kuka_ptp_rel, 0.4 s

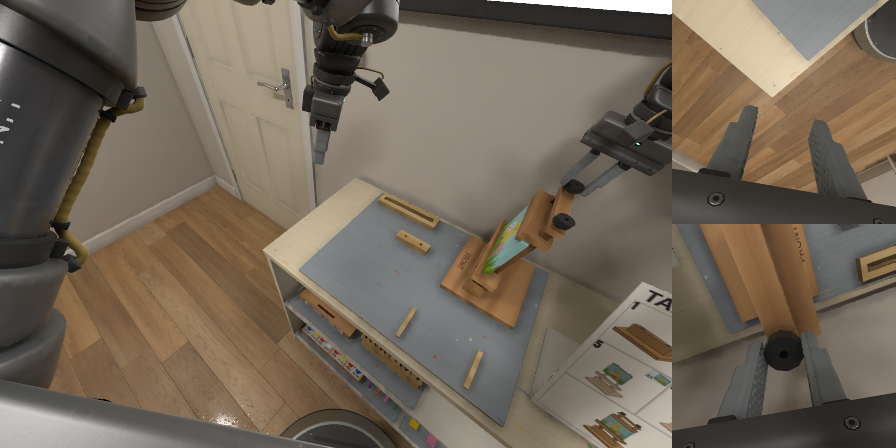R joints 126 39 -125 75 -77 34 159, 596 -394 1072, 9 15 -98, 57 80 17, 29. L joints 133 -8 -140 69 -69 57 -115, 581 113 1106, -4 19 -98, -100 -4 3, 43. Torso joints 685. Camera 129 12 1381, 68 11 -73, 15 -99 0

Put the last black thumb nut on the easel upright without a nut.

R: PTP_REL {A1 0.10, A2 0.15, A3 0.14, A4 0.48, A5 0.07, A6 -0.46, A7 0.22}
R: GRIP(40.7)
L: PTP_REL {A1 0.02, A2 0.02, A3 0.04, A4 0.05, A5 -0.01, A6 -0.03, A7 0.03}
